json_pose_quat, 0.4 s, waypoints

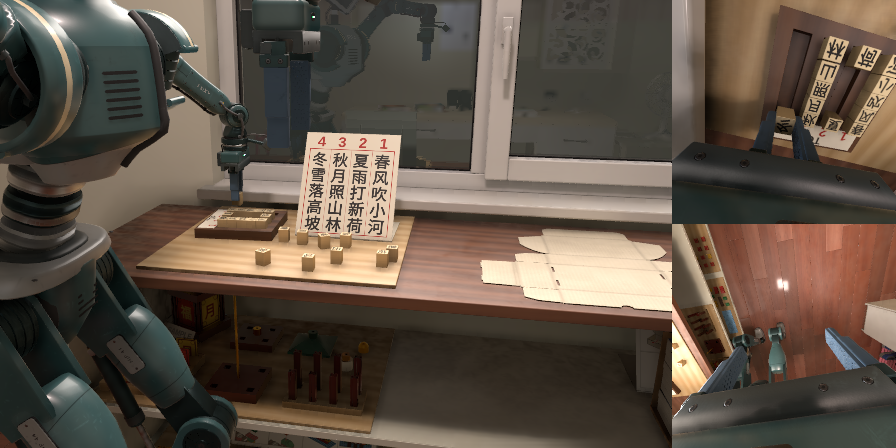R 401 -262 391, 0 0 -100, 0 -100 0, 110. L 76 665 82, 0 0 -100, -1 -100 0, 23. Base. Camera 523 -895 478, -11 95 -28, 99 12 0
{"right": {"position": [0.401, -0.262, 0.391], "rotation": [0.001, -1.000, 0.000, 0.000], "gripper": 0.110}, "left": {"position": [0.076, 0.665, 0.082], "rotation": [0.001, 1.000, -0.005, -0.001], "gripper": 0.023}, "base": [0.000, 0.000, 0.000]}

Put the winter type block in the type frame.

{"left": {"position": [0.075, 0.666, 0.063], "rotation": [0.001, 1.000, -0.004, 0.003], "gripper": 0.000}}
